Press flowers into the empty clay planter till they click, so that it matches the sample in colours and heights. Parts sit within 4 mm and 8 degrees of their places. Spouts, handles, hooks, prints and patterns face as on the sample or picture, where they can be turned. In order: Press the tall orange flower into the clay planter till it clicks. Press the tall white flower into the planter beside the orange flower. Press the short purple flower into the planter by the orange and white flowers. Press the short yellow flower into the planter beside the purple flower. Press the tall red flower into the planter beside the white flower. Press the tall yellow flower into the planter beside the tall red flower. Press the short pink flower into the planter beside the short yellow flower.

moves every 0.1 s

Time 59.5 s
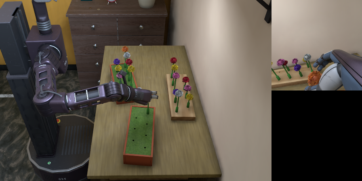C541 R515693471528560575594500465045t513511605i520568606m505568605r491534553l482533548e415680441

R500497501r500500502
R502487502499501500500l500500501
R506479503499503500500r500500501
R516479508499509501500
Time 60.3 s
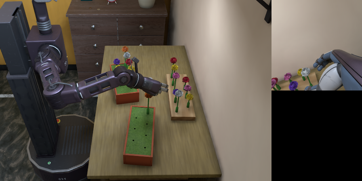C541 R529686475546563563580501440045t513511605i520568606m505568605r491534555l482533550e424674445

R525503512499521500500
R527504512498521500500e526487516
R528505512498521500500e530486520
R530507512499520500500
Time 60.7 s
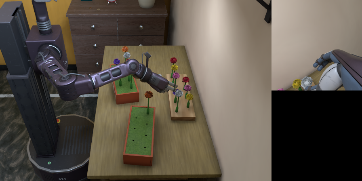C541 R541688479561564546560500420045t513511605i520568606m505568605r491534555l482532550e435669452

R530511512499518501500
R525513510500512501500
R517513508
R508509504
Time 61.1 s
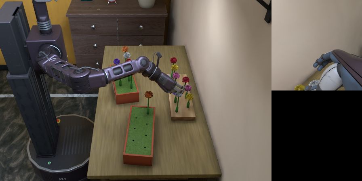C541 R550693482566565537549500413045t513511605i520568606m505568605r491534555l482532550e446668460

hold
hold
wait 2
R500508501
R501517501499500499500
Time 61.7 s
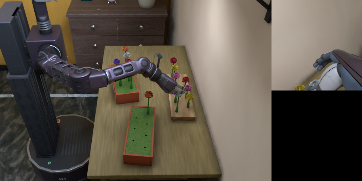C541 R550694482566565537549500413045t513511605i520568606m505568605r491534555l482532550e447668461

R501521501
R500518501t500505500i500495500m500495500
R499512501
R498507501i500495500m500495500
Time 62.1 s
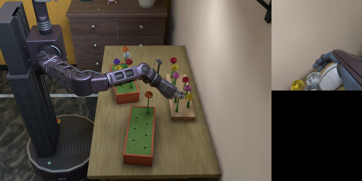C541 R551702482567565537549499413038t513514605i520564606m505564605r491534555l482532550e448672461

Rt500503500m500499500
Rt500505499i499497499m500498499r500500498l501501499
Rt500502500m500498500r500499500l501500500
Rt500504499i499497499m500497499r500500499l500500499
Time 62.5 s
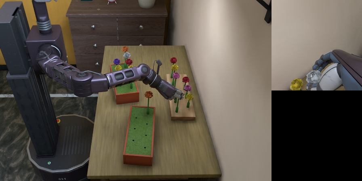C541 R551703482567565537549499413031t513517604i520560605m505562605r491534554l482533549e448672460

Ri500498500m500497500r500500498l500500498
R499497501
R499492501r500500498
R499487501t500503500i500498500r500501498l500501499
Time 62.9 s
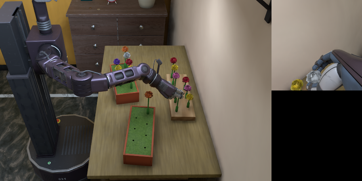C541 R551701482567565537549499413030t513518604i520559605m505561605r491534552l482533547e448672460

R499482502m500497499
R500478502
R499475501
R499479500t500504500
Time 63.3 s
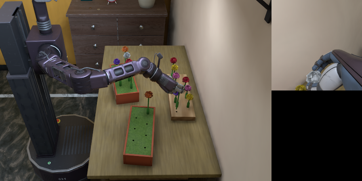C541 R551693482567565537549499413029t513518604i520558605m505561605r491535551l482534547e447669461

R499488501
Rt500504499m500497500
R499499501
hold
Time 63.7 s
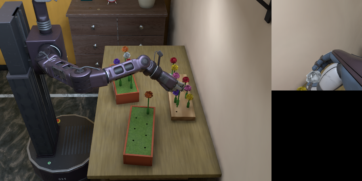C541 R551691482567565537549499413028t513518604i520558605m505561605r491535551l482534547e447668461

hold
hold
R492494496e493496495
R483489489e485495488
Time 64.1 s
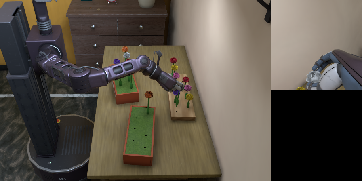C541 R549690481567565537549499413028t513519604i520558605m505560605r491535551l482534547e447667461

R471485480500501500500
R463485474500502500500
R458486470499503500500
R456488469499504500500
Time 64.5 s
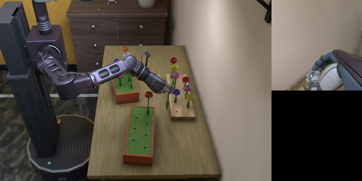C541 R535684470568565534546499411028t513519604i520558605m505560605r491535551l482534547e434668451

R455491469499504500500
R456493469499504500500
R460498472499503500500
R467504477499502500500
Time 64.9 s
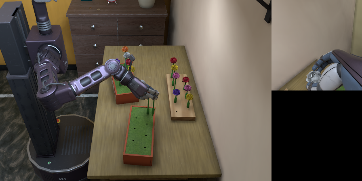C541 R518683458570565530542498409028t513519604i520558605m505560605r491535551l482534547e419674443

R476509484
R485511489
R493510495
R498508499
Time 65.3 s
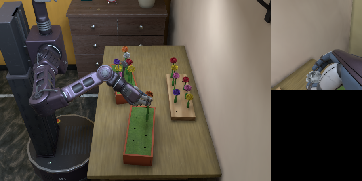C541 R513687454570565530541497409028t513518604i520558605m505561606r491535551l482534547e412679441

R500505501
R500502501t500504500i500498500m500496499
hold
hold
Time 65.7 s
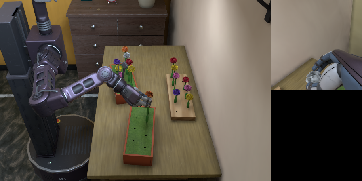C541 R513688454570565530541497409029t513518605i520557605m505560606r491535551l482534547e411680441

hold
R500501503
R500504504
R500506503
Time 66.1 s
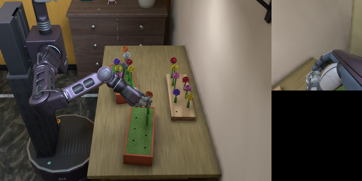C541 R513689455570565530541497409029t513518605i520557605m505560606r491535551l482534547e411680441

R500506502
hold
hold
R499499501
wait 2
R500501501t501510498i500497499m500494498
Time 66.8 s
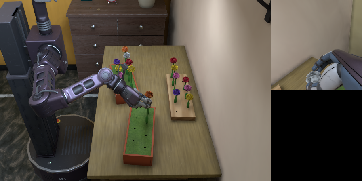C541 R513690455570565530541497409029t513518605i520557605m505560606r491535551l482534547e411680441

R500503501t502517496i499494499m500491497r500500499l501500499
R501505500501500500500t502521494i499492498m500489496r500500498l501501498
R501505500t502517496i499494499m500491497
R500506500t501513497r500501498l500500498
